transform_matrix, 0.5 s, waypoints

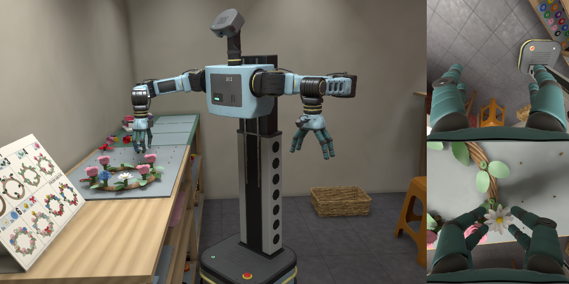R 448 -200 110, 5 1 -100, -81 -59 -4, 39, tips 18 -27 131, 19 29 131, -19 26 131, -19 -25 131. L 203 501 159, 0 0 -100, 0 -100 0, 112, tips 19 66 131, 19 -66 131, -19 -66 131, -19 66 131. Base. Camera 1250 1149 513, -65 -72 -25, -73 68 -5
right matrix: 0.586 -0.809 0.047 0.448 -0.810 -0.586 0.008 -0.200 0.021 -0.043 -0.999 0.110; gripper: 0.039; thumb: 0.018 -0.027 0.131; index: 0.019 0.029 0.131; middle: -0.019 0.026 0.131; ring: -0.019 -0.025 0.131
left matrix: 1.000 0.000 -0.002 0.203 0.000 -1.000 -0.001 0.501 -0.002 0.001 -1.000 0.159; gripper: 0.112; thumb: 0.019 0.066 0.131; index: 0.019 -0.066 0.131; middle: -0.019 -0.066 0.131; ring: -0.019 0.066 0.131
base: 0.000 0.000 0.000

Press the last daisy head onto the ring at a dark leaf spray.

right matrix: 0.593 -0.804 0.046 0.467 -0.805 -0.593 0.008 -0.202 0.021 -0.042 -0.999 0.096; thumb: 0.018 -0.026 0.131; middle: -0.019 0.025 0.131; ring: -0.019 -0.024 0.131
left matrix: 1.000 0.000 -0.001 0.202 0.000 -1.000 0.000 0.501 -0.001 0.000 -1.000 0.159
